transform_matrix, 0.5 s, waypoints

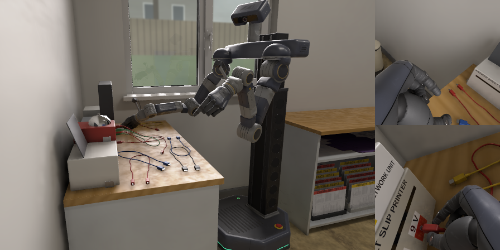R 664 -444 794, 85 -14 -51, -26 -95 -18, 2, tips 14 35 125, 15 61 126, 6 43 74, -10 41 66, -22 39 59. L 526 266 996, 56 -46 -68, -64 -77 -1, 19, tips 15 -23 124, 15 -71 125, 6 -43 74, -10 -40 66, -22 -39 59. Base. Camera 1008 1091 1175, -46 -86 -23, -88 47 0
right matrix: 0.456 -0.264 0.850 0.664 -0.289 -0.947 -0.139 -0.444 0.842 -0.182 -0.508 0.794; gripper: 0.002; thumb: 0.014 0.035 0.125; index: 0.015 0.061 0.126; middle: 0.006 0.043 0.074; ring: -0.010 0.041 0.066; little: -0.022 0.039 0.059
left matrix: 0.523 -0.639 0.565 0.526 -0.440 -0.769 -0.463 0.266 0.730 -0.007 -0.683 0.996; gripper: 0.019; thumb: 0.015 -0.023 0.124; index: 0.015 -0.071 0.125; middle: 0.006 -0.043 0.074; ring: -0.010 -0.040 0.066; little: -0.022 -0.039 0.059
base: 0.000 0.000 0.000

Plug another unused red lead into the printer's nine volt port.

right matrix: 0.453 -0.259 0.853 0.664 -0.294 -0.947 -0.131 -0.445 0.841 -0.192 -0.505 0.795; gripper: 0.000; thumb: 0.020 0.076 0.103; index: 0.024 0.021 0.103; middle: 0.006 0.043 0.070; ring: -0.010 0.041 0.062; little: -0.020 0.039 0.056
left matrix: 0.523 -0.639 0.565 0.526 -0.440 -0.770 -0.463 0.266 0.730 -0.007 -0.683 0.996; ring: -0.010 -0.040 0.065; little: -0.021 -0.039 0.059
